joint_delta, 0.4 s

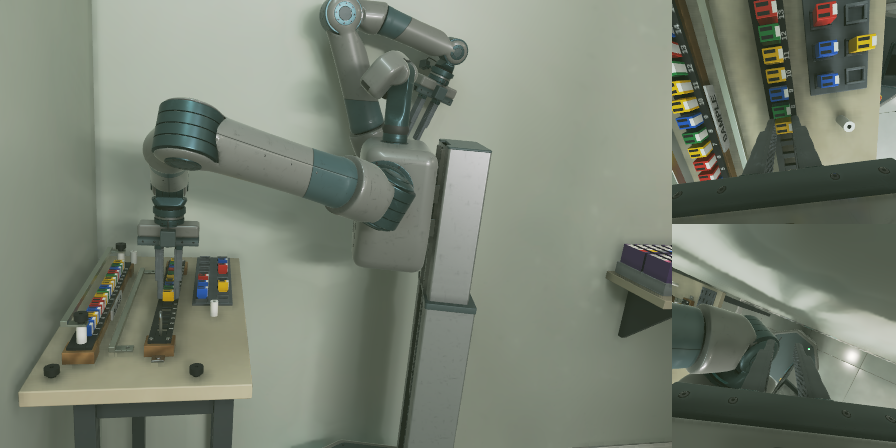R joints 155 -8 16 132 9 92 77, -7 -304 416, 33 -6 -94, -83 -50 -26, 30. L joints 114 39 -125 117 -81 65 -3, 536 210 48, 0 0 -100, -96 -28 0, 24. Torso joints 686. Base. Camera 106 1354 545, 5 -97 -25, -99 -8 9

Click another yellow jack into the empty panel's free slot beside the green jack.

R500500500502500499500500 L501500502498504502497513 B500500500
